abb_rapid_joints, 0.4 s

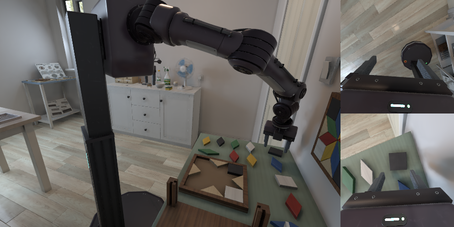R joints 57 60 -82 62 -49 1 71, 552 -456 51, 27 10 -96, 32 -95 -1, 67. L joints -10 108 -1 128 -70 7 131, 339 365 244, 0 0 -100, 0 -100 0, 110. Torso joints 834. Base. Camera -201 -740 442, 51 79 -34, 84 -54 1
T_ROB_R: MoveAbsJ [57.4,59.9,-81.5,62.4,-48.8,1.3,71.1], vmax, fine, tool0;
T_ROB_R: g_MoveTo 67.2;
T_ROB_L: MoveAbsJ [-10.4,108.4,-0.9,128.2,-69.6,7.1,131.1], vmax, fine, tool0;
T_ROB_L: g_MoveTo 110.0;
Set_torso [834.3];
Set_base [0.0,0.0,0.0];

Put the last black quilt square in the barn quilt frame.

T_ROB_R: MoveAbsJ [58.1,56.4,-81.2,57.6,-48.5,1.5,70.6], vmax, fine, tool0;
T_ROB_L: MoveAbsJ [-10.2,108.4,-1.0,128.3,-69.6,7.0,131.1], vmax, fine, tool0;
